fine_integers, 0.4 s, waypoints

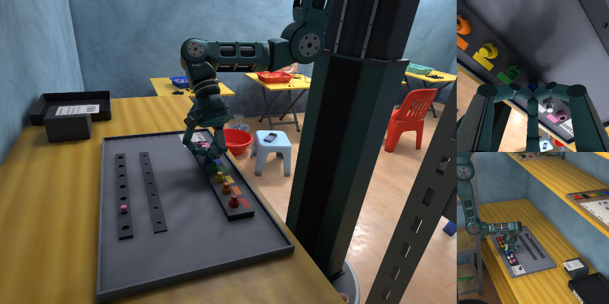R 346 -36 39, 1 0 -100, 7 -100 0, 6, tips 0 -11 136, 10 6 136, -10 6 136. Base. Camera 671 536 394, -50 -74 -46, -84 54 5
34563,-3582,3868,-31354,-1023,-159,637,0,-1119,13563,989,571,13569,-1025,592,13597,0,0,0

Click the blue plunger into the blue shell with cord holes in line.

34406,-3552,3179,-31370,-1000,35,724,0,699,12146,-1322,-736,11304,1288,-716,11346,-12,0,-4
